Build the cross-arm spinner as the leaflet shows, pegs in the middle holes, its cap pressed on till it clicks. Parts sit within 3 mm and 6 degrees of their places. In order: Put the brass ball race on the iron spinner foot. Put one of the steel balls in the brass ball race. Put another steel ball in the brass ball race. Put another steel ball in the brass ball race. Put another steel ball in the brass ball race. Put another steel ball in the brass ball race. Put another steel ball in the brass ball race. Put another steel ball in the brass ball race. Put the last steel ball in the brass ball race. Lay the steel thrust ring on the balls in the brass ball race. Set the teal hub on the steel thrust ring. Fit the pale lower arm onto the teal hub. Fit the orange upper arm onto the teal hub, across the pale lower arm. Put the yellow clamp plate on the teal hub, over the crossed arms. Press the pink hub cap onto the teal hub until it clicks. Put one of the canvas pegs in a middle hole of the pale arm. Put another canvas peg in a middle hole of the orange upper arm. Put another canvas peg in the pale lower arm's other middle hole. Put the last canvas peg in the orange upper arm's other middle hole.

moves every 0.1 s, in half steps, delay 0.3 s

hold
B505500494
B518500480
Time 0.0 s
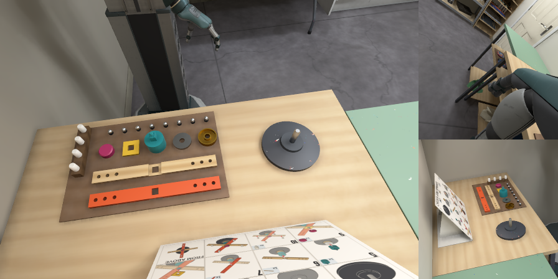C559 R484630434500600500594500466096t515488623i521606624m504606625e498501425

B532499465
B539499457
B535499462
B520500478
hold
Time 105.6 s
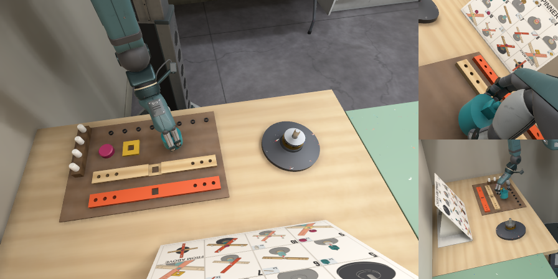C559 R464635336500600500540500409050t515514624i524579626m506578625e446495364

R613476498500478500500
R612478500500480500500
R612478500501482498500
R612478500499482497500
R612478500498484499500
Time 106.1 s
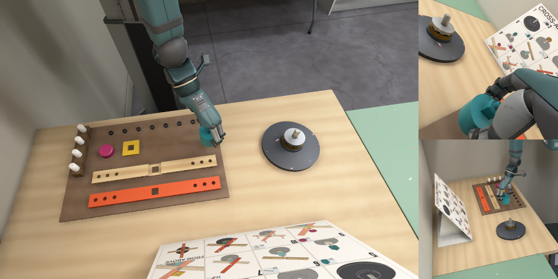C559 R493630335499600500558500419050t515514624i524579626m506578625e460492373

R610478499500484500500
R610476499500486500500
R610476499499486497500
R608478499499488497500
R603480499500488500500
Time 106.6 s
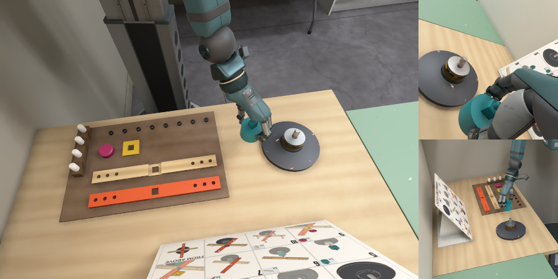C559 R521624334499600500570501428050t515514624i524579626m506578625e470493380

R587486499500490500500
R567494501498492499500
R538498502
R516498500t502518497i499489498
hold
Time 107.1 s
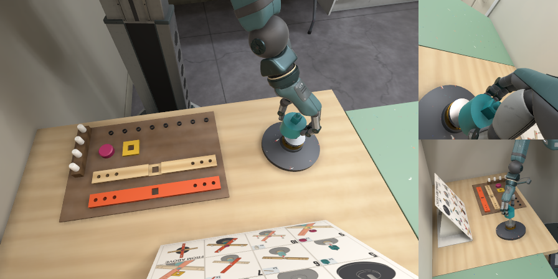C559 R547620333499600500577501436050t515514624i524579626m506578625e478500385

hold
R499502502
R498506499
R498510499
R498508499
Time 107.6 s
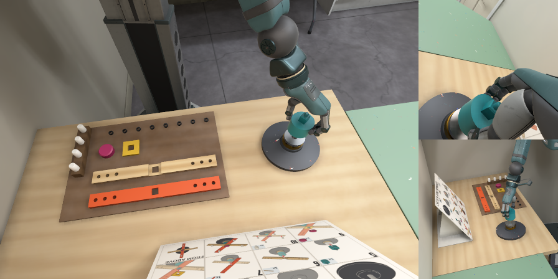C559 R550620333500600500578500437050t515513624i524578625m506578625e479502386

R500508500
R500510500
R500516500
R500520500
R499522502
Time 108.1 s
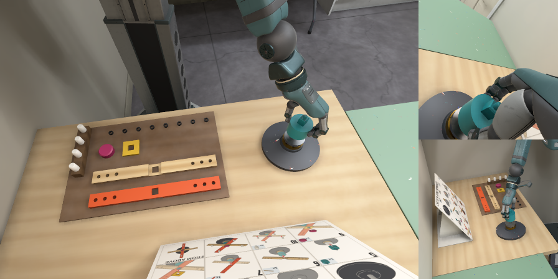C559 R550623333500600500578500437050t515513624i524578625m506578625e480504386

R499522502
R499518502
R500512500
hold
hold
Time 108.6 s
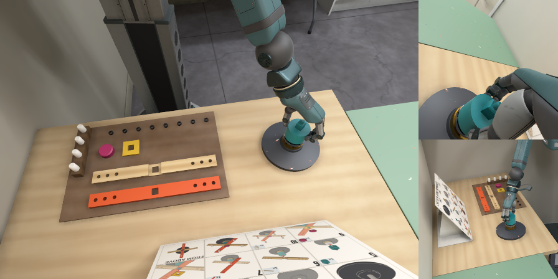C559 R550628333500600500578500437050t515514624i524578625m506578625e481508385

R497502501t502514499i499493500m500494499
Rt501505500i500498500m500498500
Rt500499500i500501500m500501500
R500502500t499497500i500503500m500503500
Rt499495500i500504500m500505500
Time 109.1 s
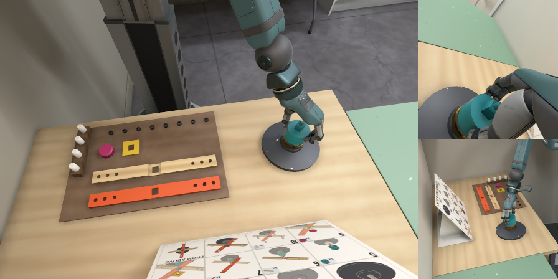C559 R550629333500600500578500437050t516513624i524579625m506578625e481510385

Rt500492500i500508500m500509500
Rt500495500i500506500m500507500
Rt500498500m500504500
R500494500
R500474500
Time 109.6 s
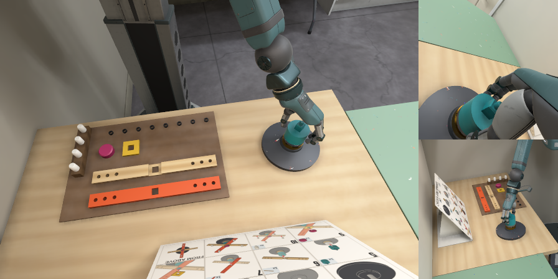C559 R550630333500600500578500437064t515507624i524586626m507586625e481510385

R496450500i499500500
R480436498500504500500
R459440494500506500500t500505500i500495500m500495500
R434468489500510500500
R416500485502512501500t500505500m500495500
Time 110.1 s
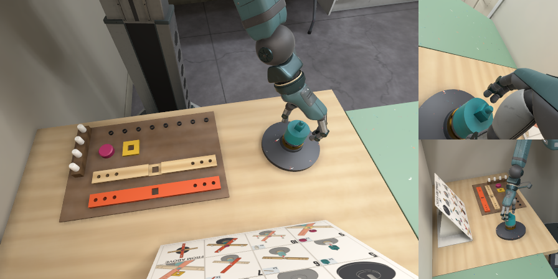C559 R550623333500600500578500437067t515506624i524587625m507588625e480506385

R401518482502516501500t500499500i499500500m500499500
R395522481500518500500t500504500i499498500m500498500
R390522481500518500500t500503500i500497500m500498500
R389522480502518501500t500506500i500497500m500497500
R390522478502520501500t500500499i501500500m500499500
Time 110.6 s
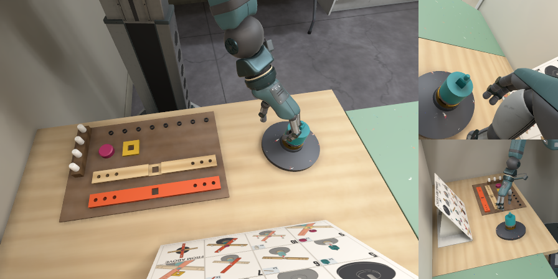C559 R530619330501600500570499429058t515510624i524583625m507583625e473494383

R391524479500520500500t499500500i500499500
R389522480500520500500t500499500
R389522480500522500500
R389522480500522500500
R389524480502522501500
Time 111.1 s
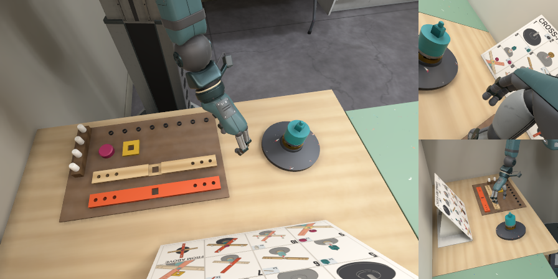C559 R502625325502600500557499418052t515513624i524580626m507581625e463491375

R389524480502524501500
R389522480500524500500
R387522479500524500500
R387522479500526500500
R390522481500526500500
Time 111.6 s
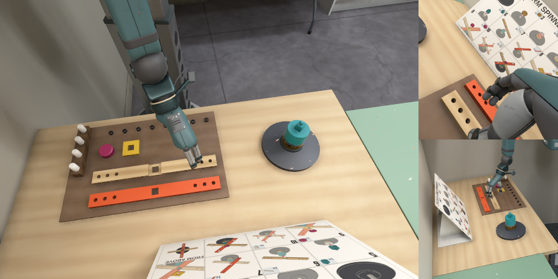C559 R474631320502600501539500408052t515513624i524580626m507581625e450493367

R396520482500524500500
R413516485500520500500
R434512489500514500500
R462506493499508502500
hold
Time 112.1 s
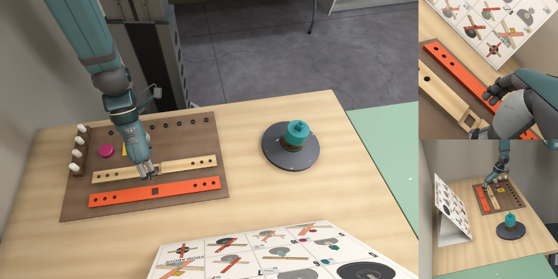C559 R447636315503600501517500402052t515513624i524580626m507581625e435497359

hold
hold
R497522501500500500500
R499544502
R501546503
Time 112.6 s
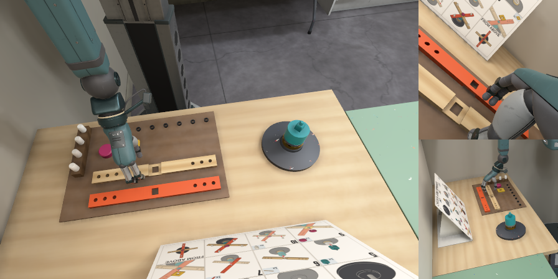C559 R441638314503600500513500401052t515513624i524580626m507581625e429498358

R500532500
R500516500
hold
hold
Rt500505500i500495500m500495500
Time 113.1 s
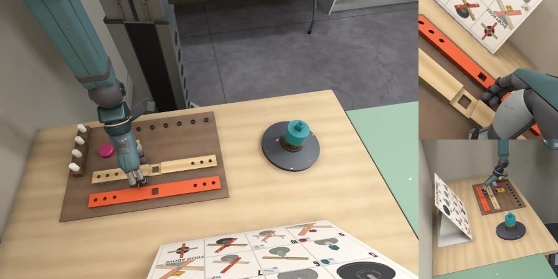C559 R441646314503600500513500401052t515513624i524580626m507581625e429506356

hold
Rt500505500i500495500
Rt500504500i500494500m500495500
Rt500504500i500495500m500495500
Rt500504500i500494500m500495500
Rt500504500i500494500m500495500
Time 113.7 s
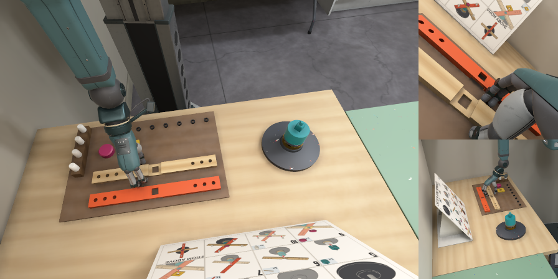C559 R441646314503600500513500401044t515518624i524575626m507577625e429507356

Rt500504500i500499500m500495500
Rt500499500m500495500
Rm500494500
Rm500494500
Rm500494500
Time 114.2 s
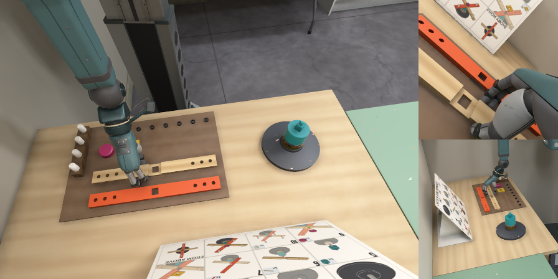C559 R441646314503600500513499401035t515521625i524570626m507573626e429507356

Rm500493500
Rt501512498i499493499m499494498
Rt502524494i499488497m499489495
Rt503533489i498484495m499484492
R501500503t503531490
R503490502i498484495m499484494
R512476500500498500500
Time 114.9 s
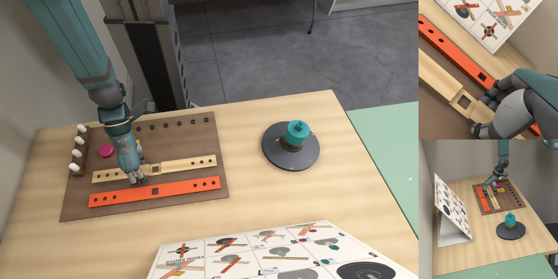C559 R441646314503600500513499401031t515522624i524568626m506568626e429507356

R532470501500492500500
R556470503500486500500
R584468508500482500500
R602462510500478500500
R610458510500476500500
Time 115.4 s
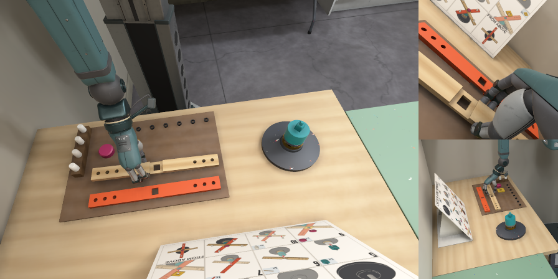C559 R444643315503600500515500401030t515523624i523568625m506568625e431503357

R614458512500476500500
R616458513500476500500
R616460513501478498500
R614460512501480498500
R614458512501480498500t502531489
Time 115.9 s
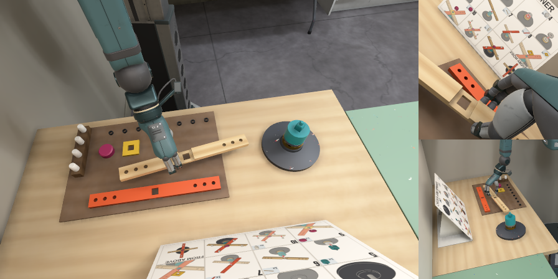C559 R468633317502600501534500406030t515523624i523568625m506568625e445495363

R613458514500480500500
R615458515500480500500
R615458515498480499500
R614458512498482499500
R614460512501484498500
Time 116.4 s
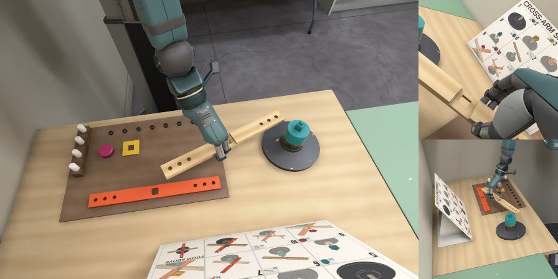C559 R497623320502600502551500414030t515523624i523568625m506568625e458490373

R613466514501484498500
R613482514500484500500
R608498514500484500500
R591512512501488498500
R567516510499492497500
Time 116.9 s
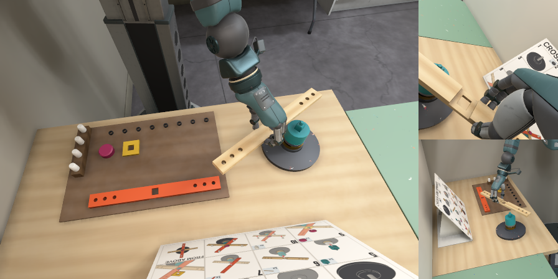C559 R526612323502600502565500424030t515523624i523568625m506568625e468489381

R536512506
hold
hold
hold
hold
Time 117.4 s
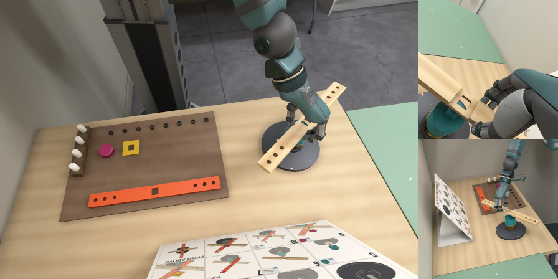C559 R546614325502600502572500430030t515523624i523568625m506568625e476499383

hold
R501498503
hold
hold
hold
R496500502501502498500
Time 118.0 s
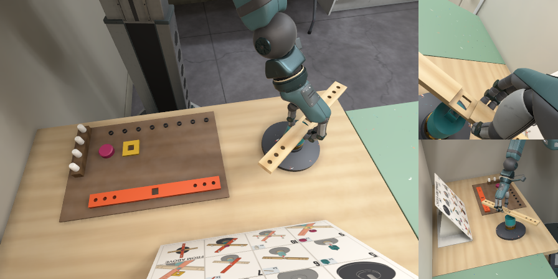C559 R546615325502600502572500430030t515523624i523568625m506568625e476499383

R494502506504504498500
R491502507504506498500
R491502507504506498500
R492502505504508498500
R492504505504506498500
R495510504
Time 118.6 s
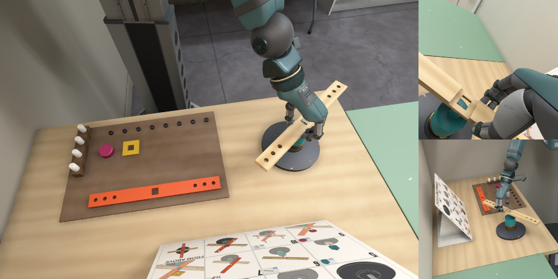C559 R545615326504600504569500428030t515523624i523568625m506568625e476499383

R499516502
R500516500
R500512500i498484495m500485495
R500508500
R500508500
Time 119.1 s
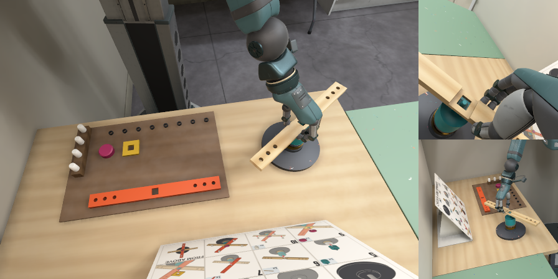C559 R544618327505600506567501426030t515523624i523568625m506568625e476499383

R499510502
R499512502
R499514502
R500514500
R500512500
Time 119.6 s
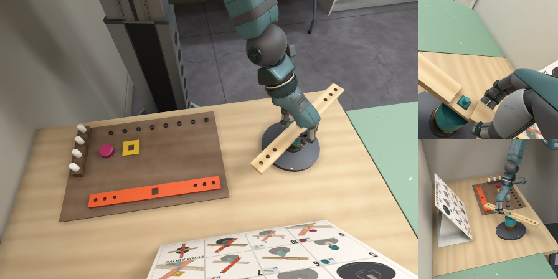C559 R544621327505600506567501426030t515523624i523568625m507568626e476502382

R500508500
hold
R499502502
hold
hold
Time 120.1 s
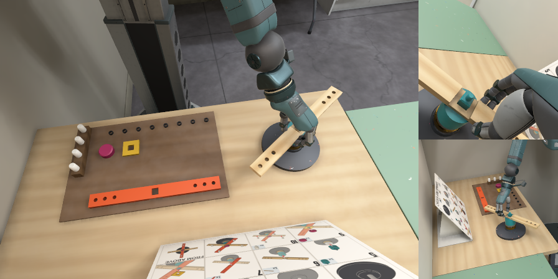C559 R544624327505600506567501426030t515523624i523568625m507568626e477504382

Rt501516496i499492498m499492497
Rt499500500i500499500m500499500
Rt500498500i500502500m500502500
Rt500496500i500504500m500504500
Rt500492500i500511500m500512500
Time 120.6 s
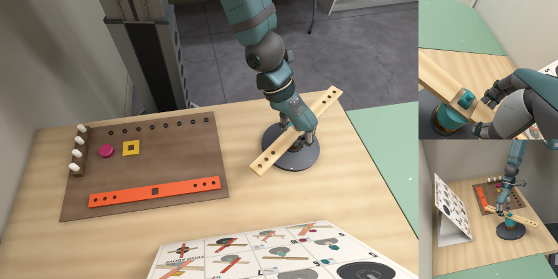C559 R544624327505600506567501426031t515523624i523568625m507568626e477504382

Rt501491500i500511500m500511499
Rt501495500i500507500m500507499
Rt501499500i500502500
Rt500501500m499499500
hold
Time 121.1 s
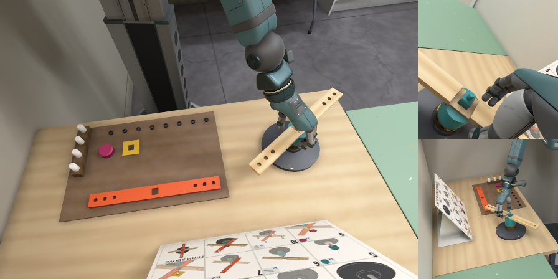C559 R544624327505600506567501426051t515513624i524579625m507580625e477505382

R500488500
R500468500
R490458508t500488500i500512500m500512500
R474466520497498501500t500483500i500517500m500517500
R460482527496496502500t500485500
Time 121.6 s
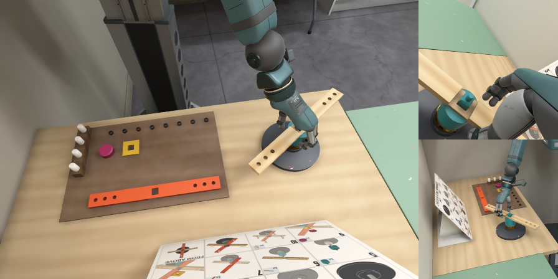C559 R544622327505600506567501426051t515514624i524580625m506579625e477504382

R454494533498494503500
R453500535497494505500
R451502536495494504500
R454508533496494502500
R463518527498496503500
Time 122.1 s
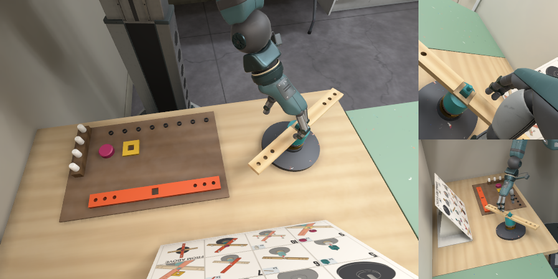C559 R536617333503600503569500428084t515497624i524596626m506596625e474493384

R476528516
R489532503
R497528493
R501516487500502500500
R503508483
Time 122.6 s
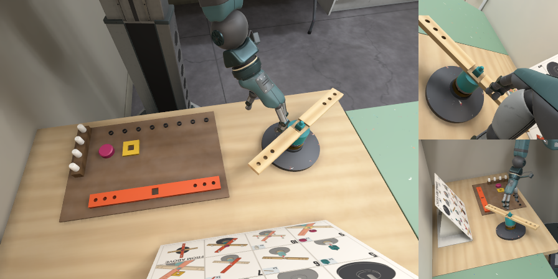C559 R526621340501600501572500430084t515497624i524596626m506596625e472490385

R505502480
R509500477500502500500
R513500475
R519498472
R525498471
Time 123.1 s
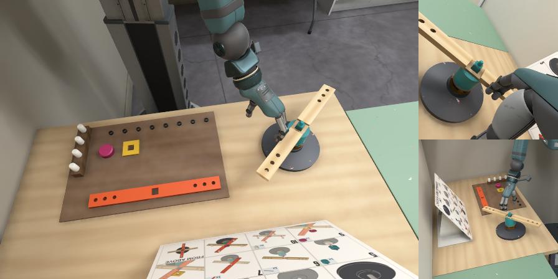C559 R527624336501600501571500429084t515497624i524596626m506596625e473494383

R530500474
R532500477
R534498483498498499500
R534500490498496499500
R534500495
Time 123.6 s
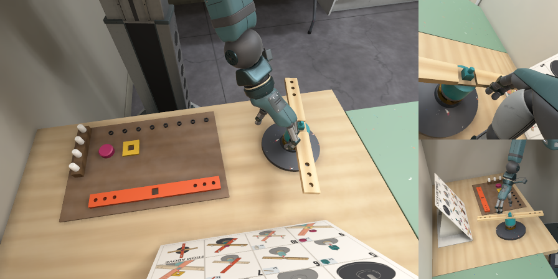C559 R533624329501600501570500429084t515497624i524596626m506596625e474499381

R529500499500498500500
R525498501500498500500
R521498503500498500500
R516500505500498500500
R512500503500498500500
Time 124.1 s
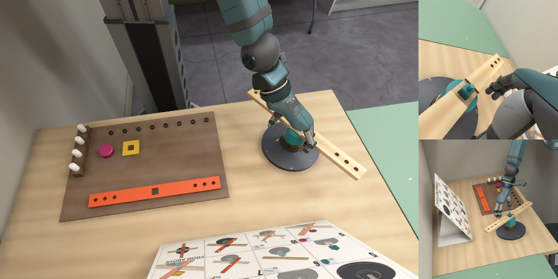C559 R542624327501600501572500431084t515497624i524596626m506596625e476504382

R510500503
R507500504498498499500
hold
hold
hold
